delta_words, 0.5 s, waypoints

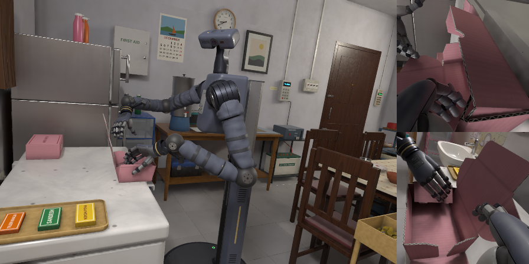R -322 305 1259, 30 93 -18, -19 -13 -97, 96, tips 15 -36 106, 21 130 107, 4 130 108, -12 131 104, -31 125 83. L -239 377 1012, -63 71 -31, 53 11 -84, 49, tips 15 -17 124, 21 -85 125, 4 -77 125, -12 -76 121, -27 -78 109. Base. Camera 1281, 2 19 98, 99 -10 0

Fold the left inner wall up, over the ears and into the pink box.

R right 12 down 11 near 31 tipnear 4 ccw 18 tipleft 10t500500500i500500501m500500500r500500500l500500500 L right 0 close 2t500499500i500502500m500501500r499500500l500499500 B500500500
